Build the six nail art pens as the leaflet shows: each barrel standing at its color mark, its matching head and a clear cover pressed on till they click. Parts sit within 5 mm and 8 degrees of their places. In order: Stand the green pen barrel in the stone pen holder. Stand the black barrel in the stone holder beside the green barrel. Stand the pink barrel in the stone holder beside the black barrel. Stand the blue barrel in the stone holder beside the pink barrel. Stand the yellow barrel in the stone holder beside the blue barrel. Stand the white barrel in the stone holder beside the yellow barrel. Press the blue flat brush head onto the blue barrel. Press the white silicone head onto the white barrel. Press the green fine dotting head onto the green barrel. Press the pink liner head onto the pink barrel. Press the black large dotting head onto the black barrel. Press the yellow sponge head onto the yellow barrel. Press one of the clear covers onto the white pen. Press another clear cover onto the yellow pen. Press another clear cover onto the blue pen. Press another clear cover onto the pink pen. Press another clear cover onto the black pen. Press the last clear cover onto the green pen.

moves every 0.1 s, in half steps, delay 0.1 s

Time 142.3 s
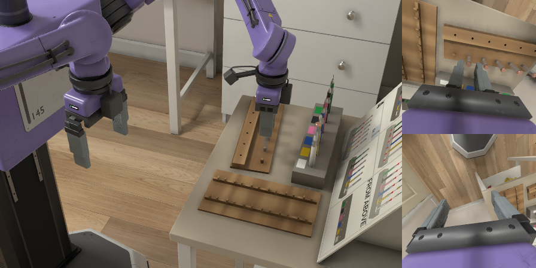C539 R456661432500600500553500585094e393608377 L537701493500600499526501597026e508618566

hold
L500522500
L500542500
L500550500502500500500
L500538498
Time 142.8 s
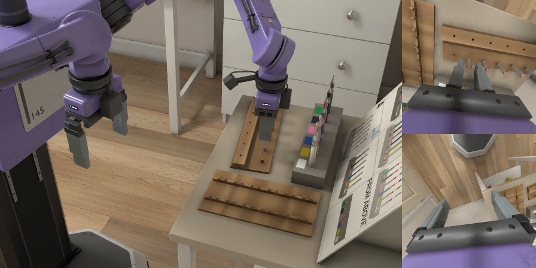C539 R456661432500600500553500585094e393608377 L537705493500600500526500597026e508619566

L500520500
hold
hold
L500500500500500500474
hold
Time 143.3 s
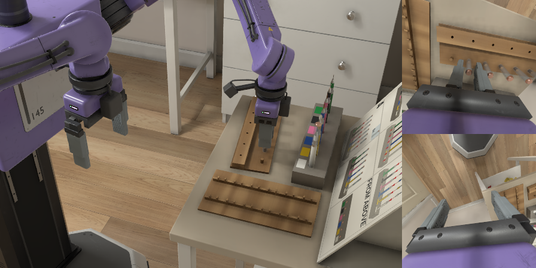C539 R456661432500600500553500585094e393608377 L537709493500600500526500597026e509620564

hold
hold
L500496500
L500480500
L500458500498500500500e492492514
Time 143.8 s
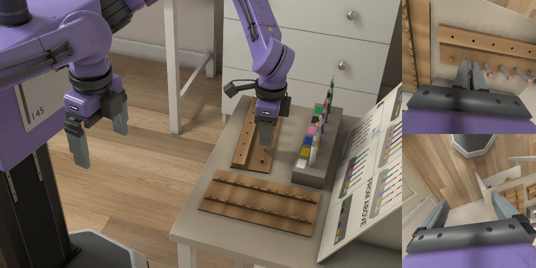C539 R456661432500600500553500585094e393608377 L538709493500600500526500597012e509620564

L502428498498502500500e485486520
L506406496496504502500
L518394491494506502500
L530392487494506502500
L545400480494506502500
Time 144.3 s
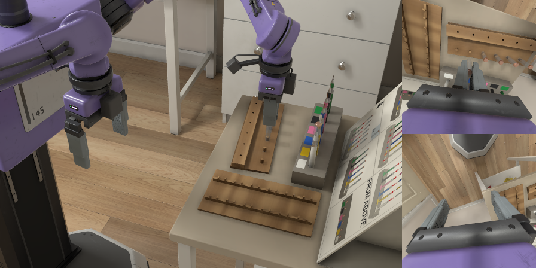C539 R456661432500600500553500585094e393608377 L539692492500600497528503596012e506616567

L559408474494506502500e503480468
L573422468494508502500e512488452
L585438467494508502500e520498441
L593460463494506502500e524506427
L593480463494506502500e527514423
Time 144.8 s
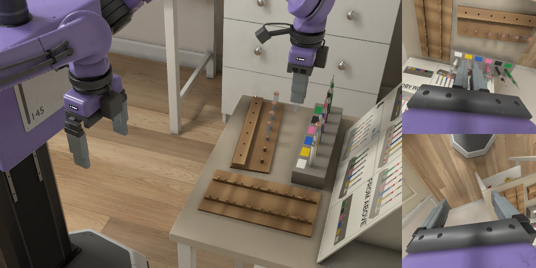C539 R456661432500600500553500585094e393608377 L554674486497600493533507594012e507612560

L567494472e520514443
hold
L510500496
hold
hold
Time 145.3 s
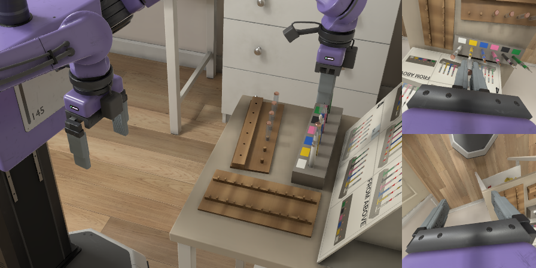C539 R456661432500600500553500585094e393607377 L564672481496600491535510593012e511614549

L500512500
L500524500
L500536502
L500536504
L502534504
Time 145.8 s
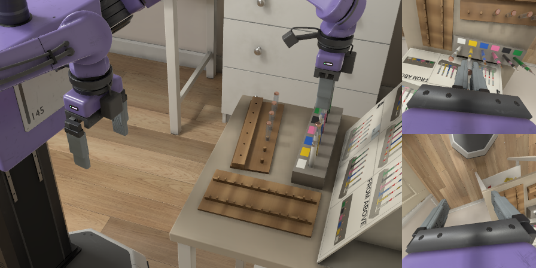C539 R456661432500600500553500585094e393607377 L564676482496600491535510593012e511615549

L502526502
L500518500
hold
hold
hold
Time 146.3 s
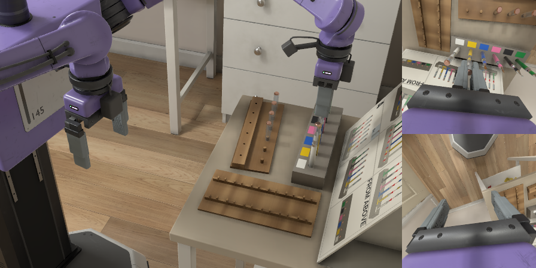C539 R456661432500600500553500585094e393607377 L565681482497600491535510593012e512617550

L498508498506500496500
L498518496512500494500
L496526494516500495500
L498526494514500494500
L500524496
L500520498
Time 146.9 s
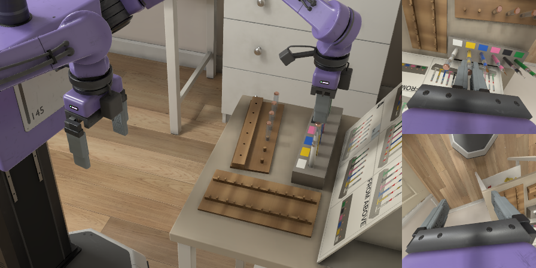C539 R456661432500600500553500585094e393607377 L564684481499600499535502594012e512616546

L498516502
L500512502
L502498500e502506502
L502484500
L502480500
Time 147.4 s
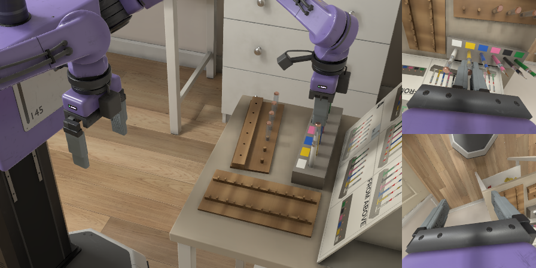C539 R456661432500600500553500585094e393607377 L564685481501600500535500594012e512616545

hold
hold
hold
hold
hold
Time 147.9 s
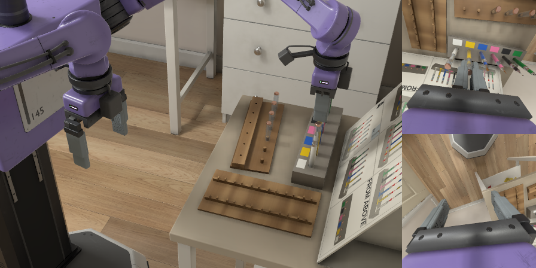C539 R456661432500600500553500585094e393608377 L564683481501600500535500594012e512616546

hold
hold
L500508500
L500516500
L500518500
L500512500500500500514
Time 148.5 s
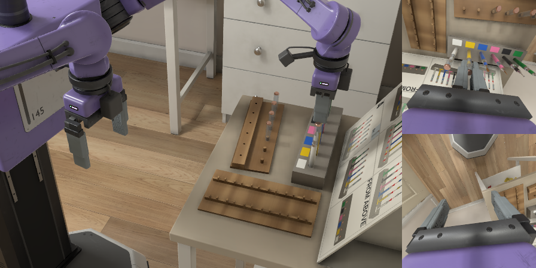C539 R456661432500600500553500585094e393608377 L564684481500600500535500594012e512616546

hold
hold
hold
L500496500
L500478500
L494458504
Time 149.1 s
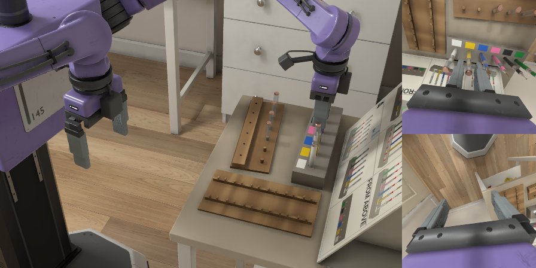C539 R456661432500600500553500585094e393608377 L564685481500600500535500594026e512617545

L457448517500496500500
L421458533500494500500e472468571
L406490553500492500500e471482595
L418528567500492502500
L442572570500492502500
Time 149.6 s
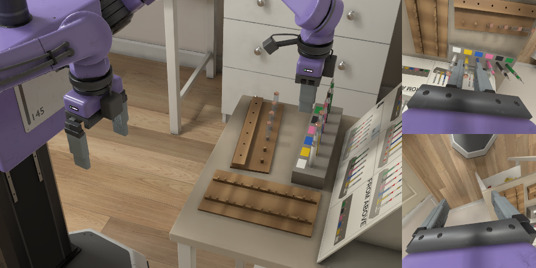C539 R456661432500600500553500585094e393608377 L554677485501600500533500595026e508611555

L458600569502492502500
L458612565502492502500e496548568
L450604560500492502500
L459570543
L477534521
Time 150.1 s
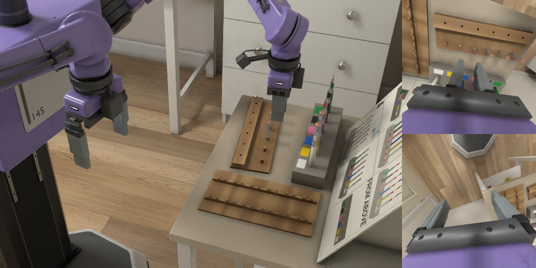C539 R456661432500600500553500585094e393608377 L543697500500600500527500596026e505619572

L494508506
hold
hold
L500522500
L500542502
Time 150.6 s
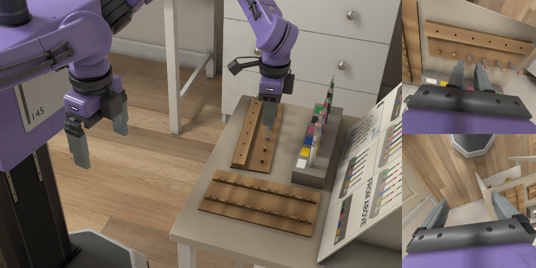C539 R456662432500600500553500585094e393608377 L540701503500600500526500597026e505621575

L500550502502500500500
L500538500
hold
L498508500
hold
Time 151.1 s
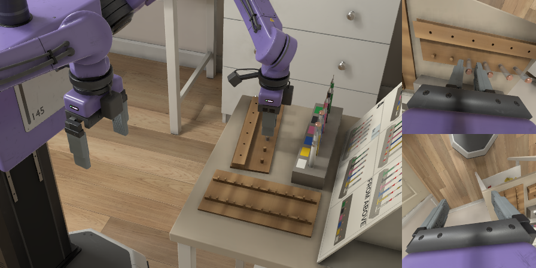C539 R456661432500600500553500585094e393608377 L540709503500600501526499597026e506623573

L500500500500500500474
hold
hold
hold
L500496500
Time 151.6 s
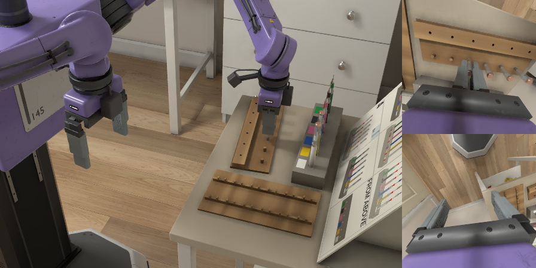C539 R456661432500600500553500585094e393608377 L540709503500600501526499597012e506623573

L500480500
L500458500e492496512
L504428496496502500500
L512406494494504502500
L524396489494506502500
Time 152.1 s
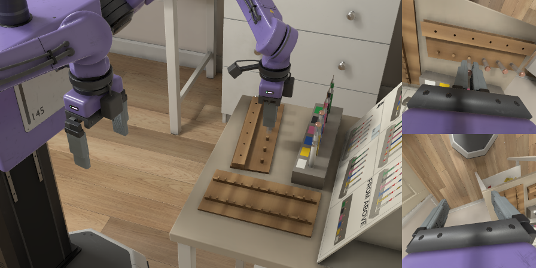C539 R456661432500600500553500585094e393608377 L541701503500600499526501597012e505622575

L537396483494506504500
L551402478494508504500e503472472
L563408474492506504500e509476462
L575420471492506502500e516480449
L583432467492506502500e520484437
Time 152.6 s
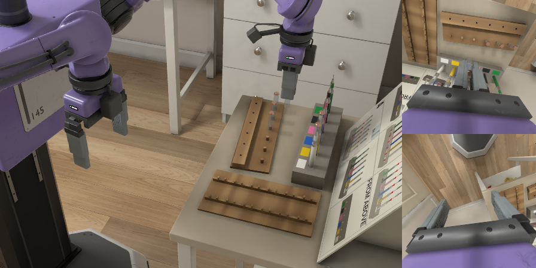C539 R456661432500600500553500585094e393607377 L550679499497600494531507595012e504616572

L591456463492506502500e527496425
L591478463492506502500e531506421
L567496474e524510443
L536502487
hold
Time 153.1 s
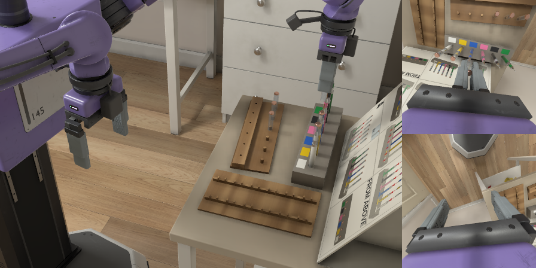C539 R456661432500600500553500585094e393608377 L568672492495599489534512593012e509615556

hold
hold
L498512500
L498524500
L498534502500502500500
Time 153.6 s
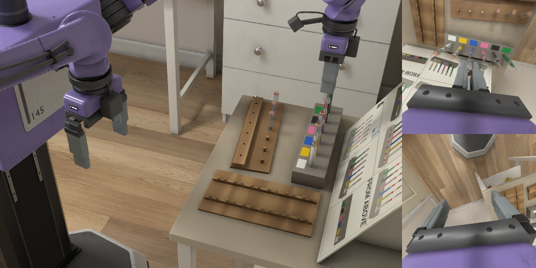C539 R456661432500600500553500585094e393607377 L568674491496599489534512593012e510616556

L500536504
L500534504
L500528502
L500518500
hold
